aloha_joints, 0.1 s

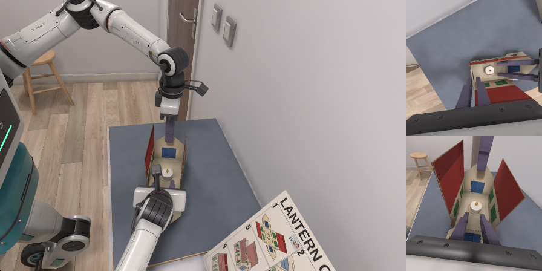R joints 79 41 -94 104 -84 32 -22, 491 20 30, 20 75 -63, 97 -25 0, 34. L joints 123 21 -123 81 -56 78 33, 518 130 133, 0 1 -100, -25 -97 -1, 14. Torso joints 248. Camera 412 -449 679, 26 70 -67, 96 -24 13
[2.140, 0.359, -2.143, 1.406, -0.983, 1.363, 0.576, 0.11, 1.371, 0.721, -1.634, 1.811, -1.464, 0.561, -0.389, 0.27, 0.248]

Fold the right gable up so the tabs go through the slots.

[2.136, 0.377, -2.144, 1.404, -0.986, 1.361, 0.560, 0.00, 1.372, 0.714, -1.641, 1.805, -1.469, 0.571, -0.382, 0.27, 0.248]
